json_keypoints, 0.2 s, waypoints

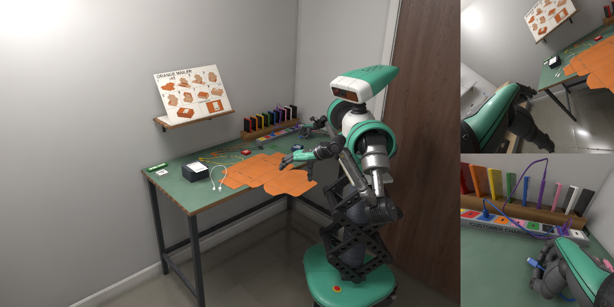R 190 -690 852, 45 11 -88, 45 -89 12, 5, tips 17 32 105, 18 62 107, 7 43 73, -10 40 65, -21 39 59. L 370 342 1124, 24 -13 -96, -84 46 -27, 96, tips 15 12 123, 21 -106 124, 4 -106 125, -13 -107 122, -28 -104 102. Base. Camera 552 1536 1763, 6 -91 -42, -100 -5 -4
{"right": {"points": [135.2, -702.9, 958.4, 184.1, -678.4, 850.9, 195.4, -700.9, 853.9], "thumb": [17.4, 32.2, 105.2], "index": [18.0, 61.7, 106.6], "middle": [6.6, 43.4, 72.9], "ring": [-9.9, 40.3, 65.0], "little": [-21.4, 39.1, 58.5]}, "left": {"points": [341.4, 357.9, 1239.5, 320.8, 368.7, 1108.2, 418.7, 315.2, 1139.7], "thumb": [15.1, 12.0, 123.1], "index": [21.1, -105.7, 124.2], "middle": [4.0, -106.2, 125.3], "ring": [-12.5, -106.9, 121.5], "little": [-28.1, -104.4, 102.2]}, "base": [0.0, 0.0, 0.000]}

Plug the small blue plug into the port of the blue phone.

{"right": {"points": [135.7, -703.3, 958.4, 184.7, -679.0, 850.9, 195.8, -701.1, 853.8], "thumb": [17.4, 32.7, 105.6], "index": [18.0, 61.7, 107.6], "middle": [6.6, 43.4, 73.9], "ring": [-9.9, 40.3, 66.0], "little": [-21.4, 39.1, 59.5]}, "left": {"points": [341.5, 358.0, 1239.4, 320.9, 368.8, 1108.2, 418.8, 315.3, 1139.6]}, "base": [0.0, -0.2, 0.000]}
